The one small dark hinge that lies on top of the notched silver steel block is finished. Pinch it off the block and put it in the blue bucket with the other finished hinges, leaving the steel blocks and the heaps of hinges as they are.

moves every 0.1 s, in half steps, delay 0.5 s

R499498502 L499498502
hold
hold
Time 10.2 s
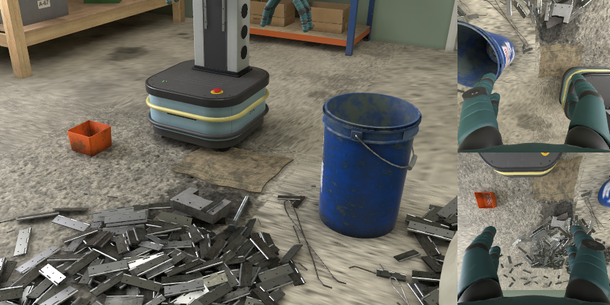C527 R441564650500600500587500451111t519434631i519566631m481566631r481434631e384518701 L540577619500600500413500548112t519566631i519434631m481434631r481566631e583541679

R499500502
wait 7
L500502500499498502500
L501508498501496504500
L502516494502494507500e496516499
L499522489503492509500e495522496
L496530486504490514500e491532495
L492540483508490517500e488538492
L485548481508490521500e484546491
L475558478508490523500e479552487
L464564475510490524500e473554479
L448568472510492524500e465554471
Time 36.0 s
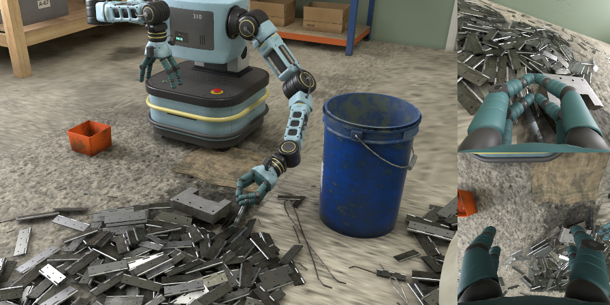C527 R441631650500600500587500451111t519434631i519566631m481566631r481434631e384585700 L507697574429542443430470564000t519507631i519494631m481494630r481508630e563641672

L509470497528512475500
L507474498523510478500
L504482499515506486500
hold
hold
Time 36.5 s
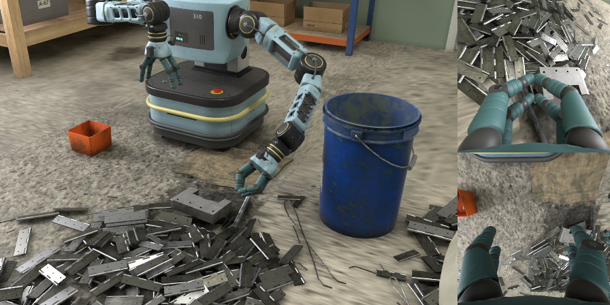C527 R441631650500600500587500451111t519434631i519566631m481566631r481434631e384585700 L508690573436568464431469565000t519507631i519494631m481494630r481508630e566624661

hold
Li500503498
hold
L498498499499506496500t500503500i500499500m500498500r500502500
L496500499498518487500t500521504i500480504m500480504r500519504
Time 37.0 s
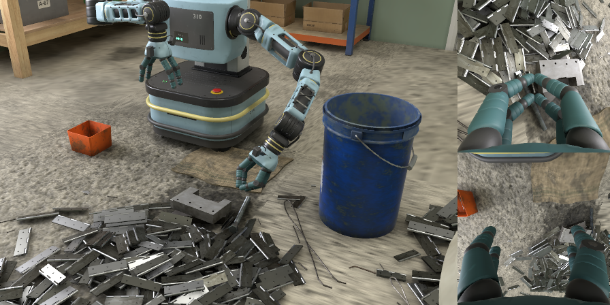C527 R441631650500600500587500451111t519434631i519566631m481566631r481434631e384585700 L509687573442577475431469565000t519507631i519494631m481494630r481508630e564622657

L494502498496530480500t500541502i500458502m500459502r500539502
L494502498494536477500t500542499i500454500m500455500r500543500
L495502496493538475500t500529497
L495502496493538475500t500513497i500483497
L493502496493538475500t500504499
L494502498493538475500i500498499
L492502498493538475500
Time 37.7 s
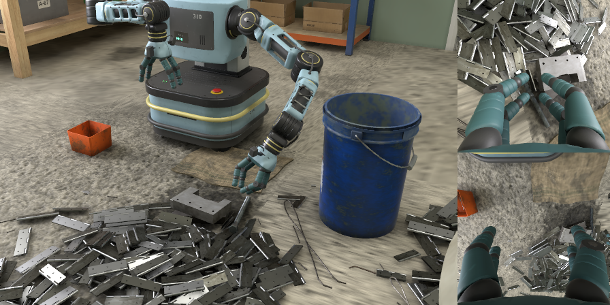C527 R441631650500600500587500451111t519434631i519566631m481566631r481434631e384585700 L509687573445581480436475573050t519535634i519469634m481470634r481531634e561623654

L494502498493538475500t500499500
L492502498493536475500
L492502498493536475500
L492502498493536475500
L492504498493538475500
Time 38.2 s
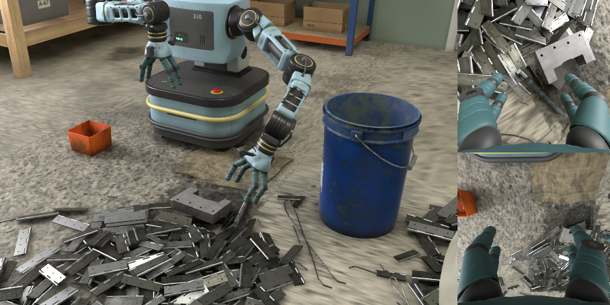C527 R441631650500600500587500451111t519434631i519566631m481566631r481434631e384585700 L508689573456589490456488589094t519555631i519445631m481446631r481554631e554623649

L494506498493538475500
L492508498493538475500
L490512497493538475500
L488516497493538475500
L488520497493538475500
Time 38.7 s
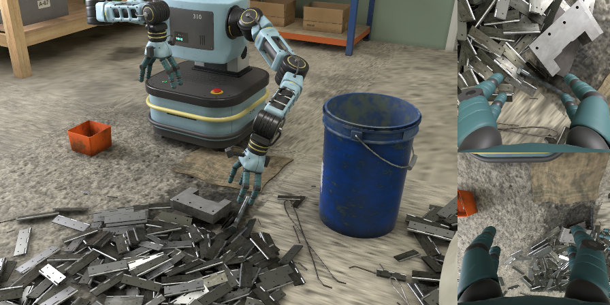C527 R441631650500600500587500451111t519434631i519566631m481566631r481434631e384585700 L507690572470595495480499598093t519554631i519445631m481446631r481554631e547623646

L490522497493538475500
L488522497491536474500
L490522497491536474500
L490520499492534477500
L492516498493530481500e478498491
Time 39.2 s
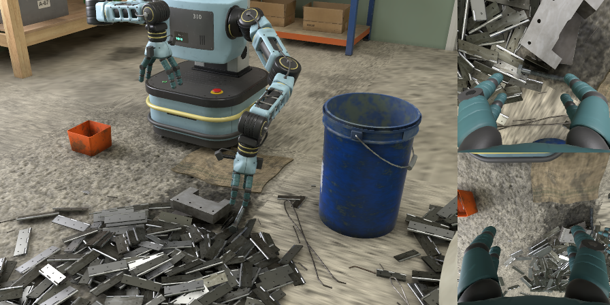C527 R441631650500600500587500451111t519434631i519566631m481566631r481434631e384585700 L505693571487599496509505599093t519554631i519445631m481446631r481554631e540623643

L494512500496520486500
hold
L498500501499504498500
hold
hold
